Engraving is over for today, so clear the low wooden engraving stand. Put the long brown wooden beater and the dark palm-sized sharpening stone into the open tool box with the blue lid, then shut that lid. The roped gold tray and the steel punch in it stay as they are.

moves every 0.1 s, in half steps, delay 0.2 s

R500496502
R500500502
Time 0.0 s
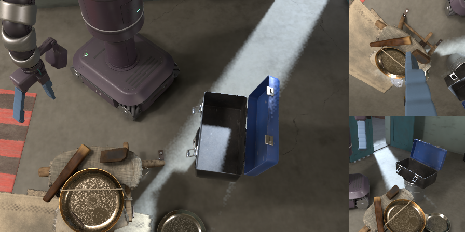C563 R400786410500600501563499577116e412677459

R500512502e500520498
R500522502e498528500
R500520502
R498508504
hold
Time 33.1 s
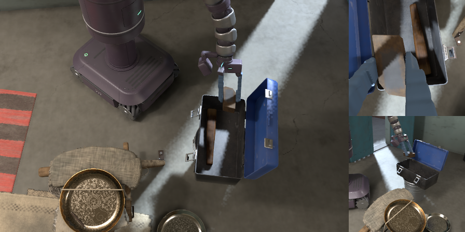C563 R561867454502586450401508510056e538745506

hold
R500494500
R500494498
hold
R500494500
hold
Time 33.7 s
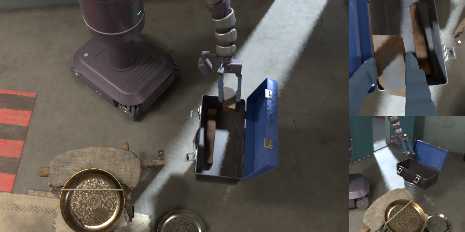C563 R561867453503587450401509510056e538745506

hold
R505524492502490498500
R511558485502480498500
R514582481504474496500
R516590481504472494500
R515590483506474494500
R511582491506476494500
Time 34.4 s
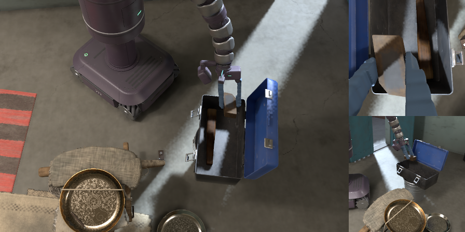C563 R564878450508587452400508498056e533756498

R508572497507480493500
R502568504509484493500
R497560508508488495500e485556481
R497556512510490495500e497546488
R495542508508494497500e499538492
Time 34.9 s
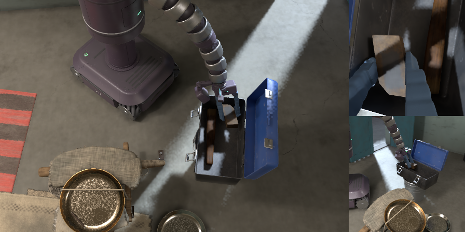C563 R567901447520590461403513480056e525778487

R498528504506496496500e496532494
R496526504504496498500e502528500
R496522506504496498500e504524502
R498512506e502518502
R502502502e496514498
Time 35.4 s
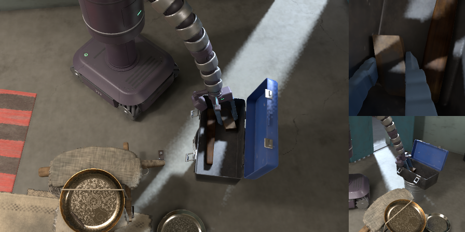C563 R566914449525592469405517475055e525787485

Re494510496
hold
hold
R502502498502500498511
Re491508493
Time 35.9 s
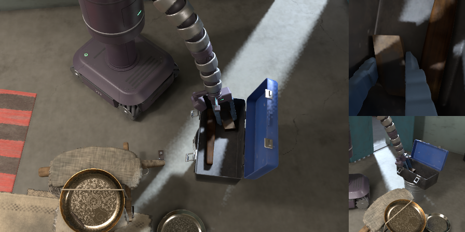C563 R566915450524592470405516475055e526789486

hold
hold
R504496502
R502472500498500500500
R500442498496504504500
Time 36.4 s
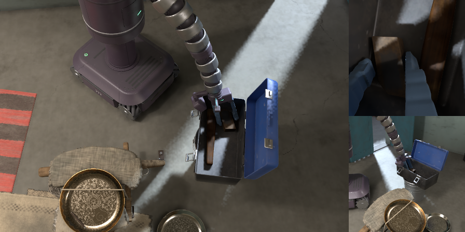C563 R565916449523593470404516475066e525789485

R492414495493510509500
R491398491491514515500
R489390491489518517500
R493388493489518517500
R491386491489518515500
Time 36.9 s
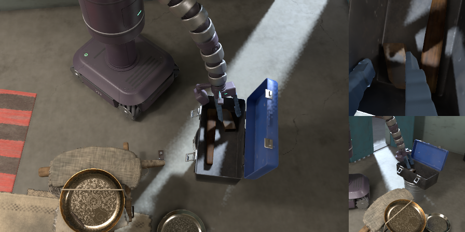C563 R565900448515592464402509481066e531773488

R493388493491516511500
R501386490494514506500
R501388490496512502500
R505388490496510500500
R511388491498510496500
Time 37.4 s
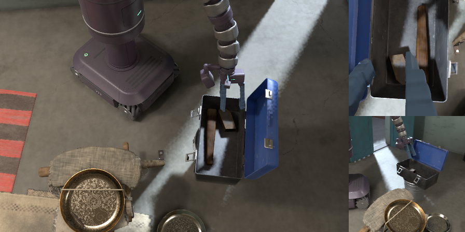C563 R564870445502589455400499495066e540747496

R521390488498510494500
R534394481499510492500
R552414476499510492500
R571426470497510492500
R585446467497510492500
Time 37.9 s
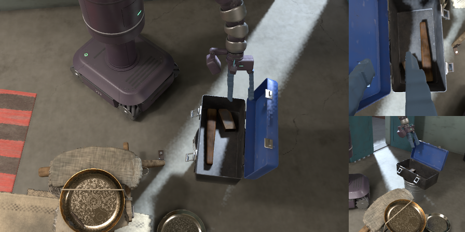C563 R569842441503588453400505503066e540723499

R589464467497508492500
R581480470495506492500
R564488475494504494500
R535494487496502496500
R512496495
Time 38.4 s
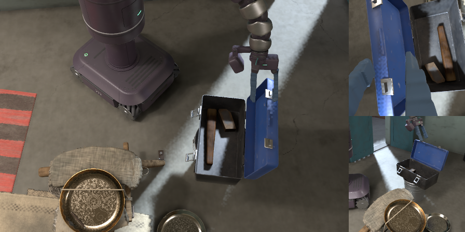C563 R591829432505588452401512511066e546725497

hold
hold
hold
hold
hold
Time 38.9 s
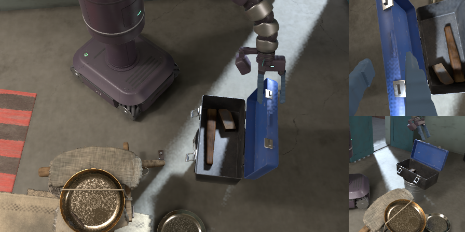C563 R595829431506587451402513512066e548729497

hold
Re505506510
R500496500
R500496502498500500532
R498516498e503526508
R500544498500500500500
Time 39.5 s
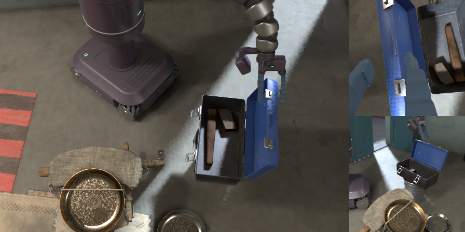C563 R595829431506587451402514512066e549729499

R500566496
R500574494
R502570494
R498572496
R498564496
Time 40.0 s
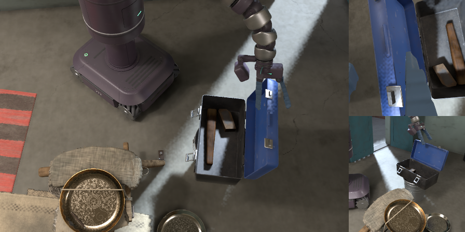C563 R596842430506587451402513512098e550742498

R492552497500500500500
R480526498500500504500
R468498499499498508500
R454480500501500512500
R448474500503500514500
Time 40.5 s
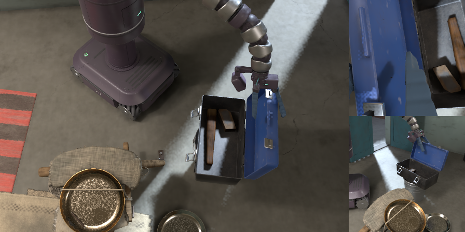C563 R595857429504587451402512513100e550758497

R444468498503500516500
R438464495503500518500
R432472497505502518500
R426478494506502521500
R420492496507502519500
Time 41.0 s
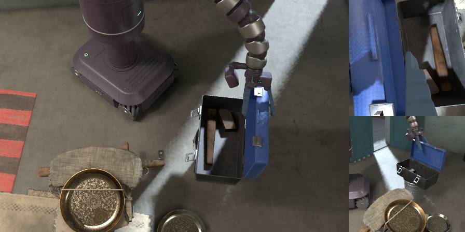C563 R581851429494588452401499511099e549746496

R422506498507502513500
R426518496506502500500
R430528498503502488500
R440534499502502478500e447490484
R454534502502500474500
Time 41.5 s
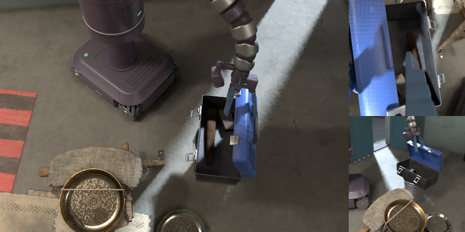C563 R561851428484589457401488512099e542739490

R460536501502500470500
R463540507502500470500
R474532504500500472500
R472536502500500474500
R466542501500500472500
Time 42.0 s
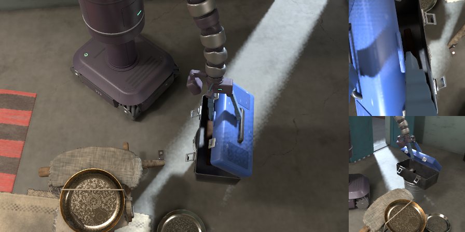C563 R549860427503591458401509512098e524740486

R472538502500498476500
R478530498500498480500e455536480
R482530495500500480500e459532465
R477536492500500478500e454540454
R474542494502498480500e456544448
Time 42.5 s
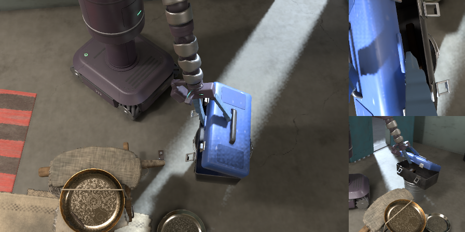C563 R542872428527587458407534511098e508751485

R478542496503498484500e464542447
R480540500505498488500
R480536500
R482528501504498496500
R478516500
